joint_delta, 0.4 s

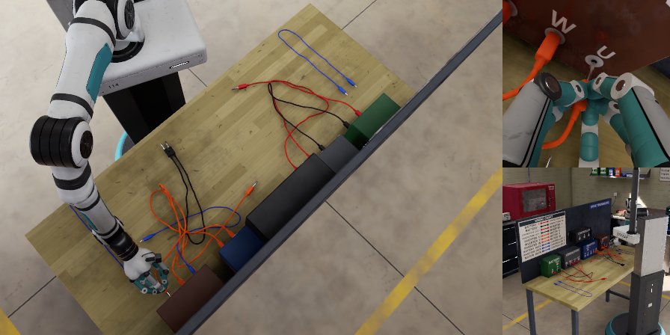R joints 27 77 91 -54 -48 119, 675 -146 56, 77 28 -57, 16 -95 -25, 5, tips 0 -8 144, 9 -2 144, 5 7 144, -5 14 145, -13 -9 145. Torso joints 932. Base. Camera 783 58 1351, -27 15 -95, 37 93 4

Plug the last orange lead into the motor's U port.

R495503492502504504495t500511493i484505488m489485487r509480486l518512487
